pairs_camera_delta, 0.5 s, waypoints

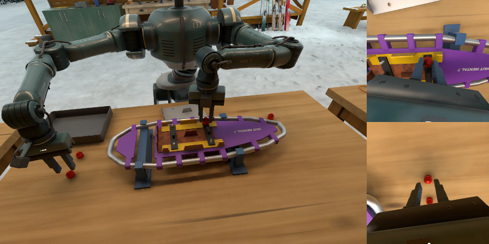R -373 142 558, 5 77 63, -97 19 -16, 32. L 79 -13 628, 5 77 64, 99 7 -16, 22. Base. Camera 501, -4 -77 -64

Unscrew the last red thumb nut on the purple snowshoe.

R: position x=+0 y=+1 z=+1 rotation rx=+0.0 ry=-0.1 rz=-0.3 | L: position x=+0 y=+0 z=+1 rotation rx=-3.7 ry=-52.4 rz=-43.6 grip=-22
